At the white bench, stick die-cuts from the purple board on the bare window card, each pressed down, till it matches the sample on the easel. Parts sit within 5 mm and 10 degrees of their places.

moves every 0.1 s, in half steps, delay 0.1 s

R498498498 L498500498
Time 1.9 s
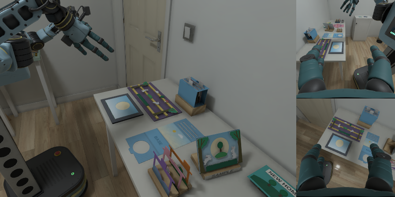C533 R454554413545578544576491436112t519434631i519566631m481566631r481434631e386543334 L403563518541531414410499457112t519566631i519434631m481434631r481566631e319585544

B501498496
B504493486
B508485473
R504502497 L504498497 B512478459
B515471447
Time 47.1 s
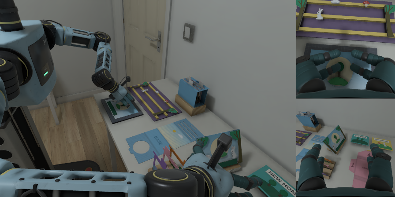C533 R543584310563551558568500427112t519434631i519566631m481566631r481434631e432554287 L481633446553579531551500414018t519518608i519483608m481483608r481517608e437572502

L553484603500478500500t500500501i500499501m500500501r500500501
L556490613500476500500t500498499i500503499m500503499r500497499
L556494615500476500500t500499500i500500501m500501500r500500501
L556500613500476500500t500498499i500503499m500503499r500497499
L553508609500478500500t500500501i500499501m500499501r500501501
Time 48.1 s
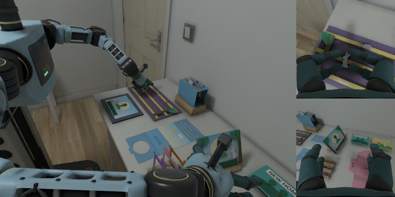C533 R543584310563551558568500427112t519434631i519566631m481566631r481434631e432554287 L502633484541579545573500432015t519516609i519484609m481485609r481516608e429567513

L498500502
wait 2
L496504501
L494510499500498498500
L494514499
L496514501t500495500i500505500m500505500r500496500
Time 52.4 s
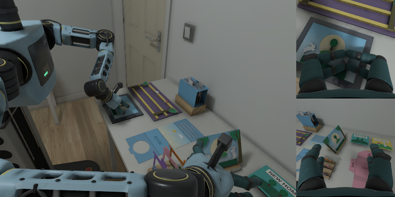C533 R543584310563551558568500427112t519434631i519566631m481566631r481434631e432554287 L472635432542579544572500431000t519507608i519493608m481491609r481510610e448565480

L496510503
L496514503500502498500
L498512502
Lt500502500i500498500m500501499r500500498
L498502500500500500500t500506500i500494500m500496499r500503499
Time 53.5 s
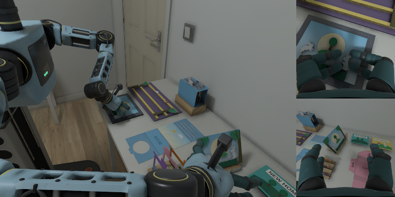C533 R543584310563551558568500427112t519434631i519566631m481566631r481434631e432554287 L472637432543579544571500430015t519516609i519484609m481484609r481516609e448566479

L498492502
L498486500
L506486497
L513490492
L515498490
L513502492
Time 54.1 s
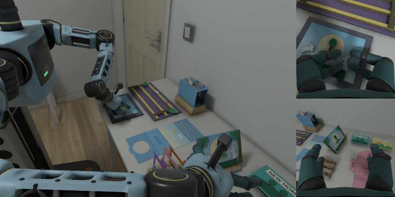C533 R543584310563551558568500427112t519434631i519566631m481566631r481434631e432554287 L473635432543579544571500430015t519516609i519484609m481484609r481516609e448565479

L507506495
L502508500
L499510504
L497512507
L499510506
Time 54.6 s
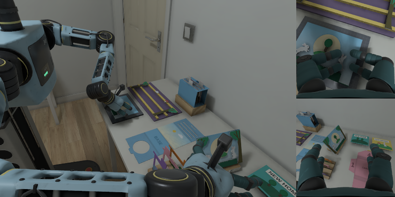C533 R543584310563551558568500427112t519434631i519566631m481566631r481434631e432554287 L475637430543579544571500430015t519516609i519484609m481484609r481516609e448565478

hold
L498506502
Lm500498503
hold
Lm500497504
L498500500m500497505
L498494498
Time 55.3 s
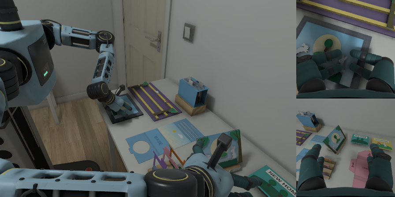C533 R543584310563551558568500427112t519434631i519566631m481566631r481434631e432554287 L475637431543579543571500430015t519516609i519484609m481485607r481516609e448566478

L499488496m500496505
L500484498
L504480501t500499500m500499502r500499500
L512478502500502500500m500502499
L535478507500508500500m500503498
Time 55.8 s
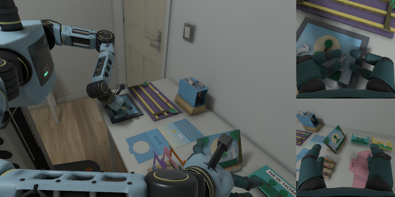C533 R543584310563551558568500427112t519434631i519566631m481566631r481434631e432554287 L476635430543579544571500430015t519516609i519484609m481482612r481516609e448565478

L566476508500512500500
L593476512500516498500m500501498
L611480513500520498500
L620488516500522498500
L624494517500522498500
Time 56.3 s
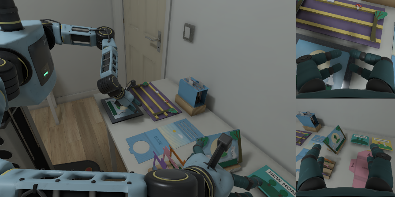C533 R543584310563551558568500426112t519434631i519566631m481566631r481434631e432554287 L490631431546579540565500424015t519515609i519484609m481485609r481515609e448560479

L626496517500522498500
L626498517498522498500
L624502515498522498500
L618508514500522498500
L597514513499518496500
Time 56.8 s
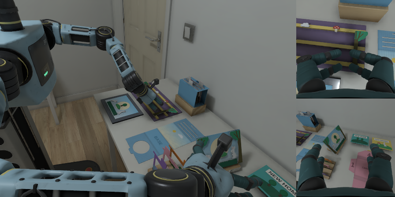C533 R543584310563551558568500426112t519434631i519566631m481566631r481434631e431554287 L517630434551580532553501415015t519515609i519484609m481485609r481515609e449560476

L570516509499514496500
L539514506499510496500
L517508503
hold
L500500502
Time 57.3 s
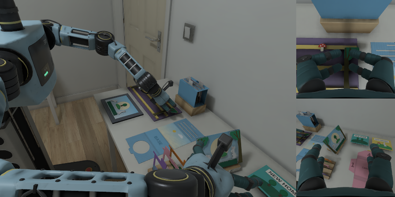C533 R543584310563551558568500426112t519434631i519566631m481566631r481434631e431554287 L532633435555579528545500411015t519515609i519484609m481485609r481515609e449564470

hold
hold
L498504500498500500500
L498510498
L498514498
L498514500t500495500i500505500m500505500r500495500
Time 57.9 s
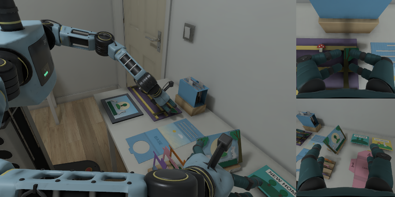C533 R543584310563551558568500427112t519434631i519566631m481566631r481434631e431554287 L533634435555579527545499410015t519515609i519484609m481485609r481515609e449565469

L498510500
Lt500495500i500505500m500505500r500495500
L496502501t500495500i500505500m500505500r500495500
Lt500495500i500505500m500505500r500495500
Lt500495500i500505500m500505500r500495500
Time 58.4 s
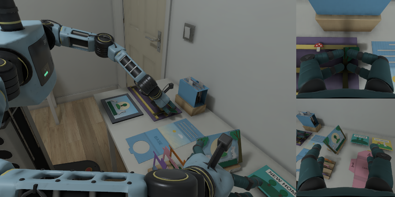C533 R543584310563551558568500427112t519434631i519566631m481566631r481434631e431554287 L533637435555579527545499410003t519509609i519490609m481490609r481510609e449566468

Lt500499499i500501499m500501499r500499499
Lt500499498i500502498m500503497r500496497
L498500502r500497497
L498496502
L498490502i500501499m500503498
L498482502
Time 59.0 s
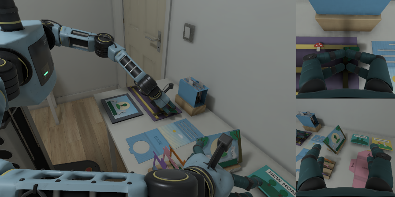C533 R543584310563551558568500427112t519434631i519566631m481566631r481434631e432554287 L533637435555579527544499410000t519506608i519492609m481491609r481509610e449566468

L496478501
L496482501
hold
hold
hold
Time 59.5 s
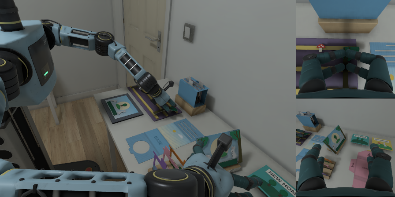C533 R543584310563551558568500427112t519434631i519566631m481566631r481434631e431554287 L533634435555579527544499410000t519506608i519492608m481491609r481509610e449564469

L485496508
L470492515
L442490527500498500500
L415490538
L392492549
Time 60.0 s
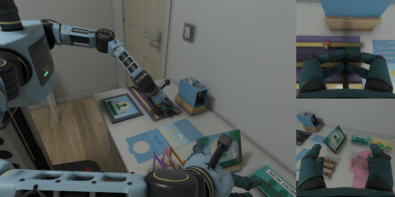C533 R543584310563551558568500427112t519434631i519566631m481566631r481434631e431554287 L527632437555579527545499411000t519506608i519492608m481491609r481509610e449562475

L381494555
L375496558
L373498558
L373500556
L373502556e455484576
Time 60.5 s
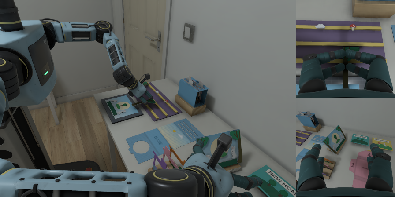C533 R543584310563551558568500427112t519434631i519566631m481566631r481434631e432554287 L502631449556579527545499411000t519506608i519492608m481491609r481509610e443557496

L373502556
L375502556
L379508555
L388514550
L413518540
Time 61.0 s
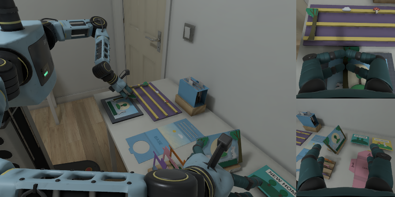C533 R543584310563551558568500427112t519434631i519566631m481566631r481434631e432554287 L477632461555579527545499411000t519506608i519492608m481491609r481509610e432555512

L440518528
L468512515
hold
L494502503
hold
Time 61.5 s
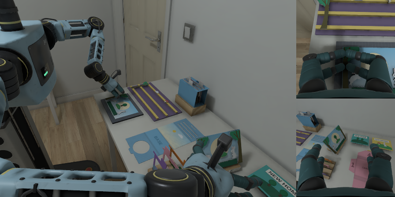C533 R543584310563551558568500427112t519434631i519566631m481566631r481434631e432554287 L467635465555579527545499411000t519506608i519492608m481491609r481509610e426557518

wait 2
L496506501
L498514498
L498516498
L498512500
L498506500t500502500i500499499m500501498r500499498
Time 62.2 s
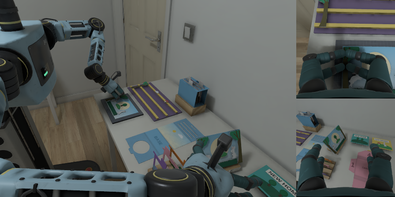C533 R543584310563551558568500426112t519434631i519566631m481566631r481434631e432554287 L467637465555579527545500411000t519506608i519492608m481491609r481509610e427558517

Lt500506501i500495500m500497499r500503499
Lt500509501i500493501m500494500r500506500
Li500493501r500506500
hold
Li500498500m500498500
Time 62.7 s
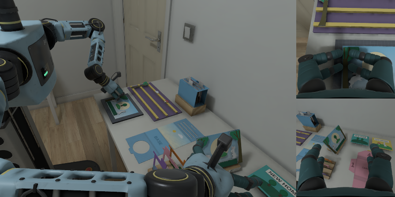C533 R543584310563551558568500427112t519434631i519566631m481566631r481434631e432554287 L467637465555579527545499411013t519514609i519486609m481486609r481514609e427558517

Lr500501500
hold
L498492502
L498486500
L501486494e508486497
L506492489
L508498487
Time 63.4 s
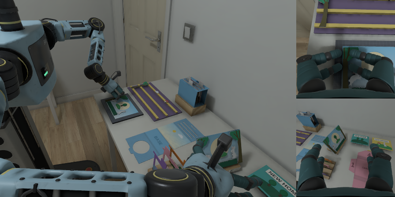C533 R543584310563551558568500427112t519434631i519566631m481566631r481434631e432554287 L467636465555579527545499411014t519515609i519485609m481485609r481515609e427557517

L506502489
L503506493
L500508498
L498512502
L499512506
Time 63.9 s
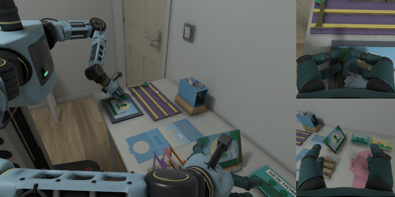C533 R543584310563551558568500427112t519434631i519566631m481566631r481434631e432554287 L468636462555579527545500411014t519515609i519485609m481485609r481515609e430558515

L499510506
hold
hold
Lm500498504
Lm500497504
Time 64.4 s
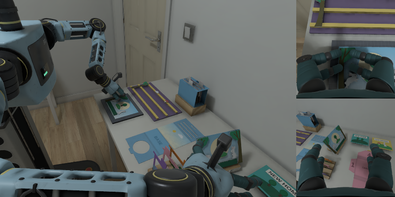C533 R543584310563551558568500427112t519434631i519566631m481566631r481434631e432554287 L469637463554579527545500411014t519515609i519485609m481486606r481515609e429558515

Lm500497505
L498502500m500496505
L497496496
L497490496m500496506
L498484498m500496505
L501480504
L508478513m500500499
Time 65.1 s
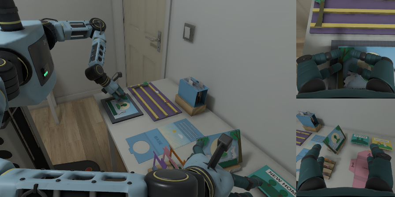C533 R543584310563551558568500427112t519434631i519566631m481566631r481434631e432554287 L469636462554579527545500411014t519515609i519485609m481483612r481515609e430557515

L523478533m500502497
L543476558
L563478581500500500500
L576484595
L581490603500500502500e458478529
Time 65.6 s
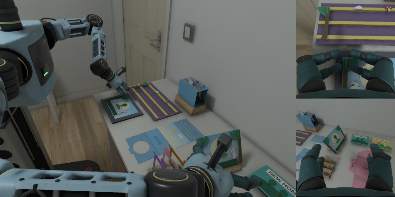C533 R543584310563551558568500427112t519434631i519566631m481566631r481434631e432554287 L475632470554579527545500411014t519515609i519485609m481484610r481515609e424553520

L583496606e467482521
L581500605e478488514
L578508599e491496505
L566512585
L546518562
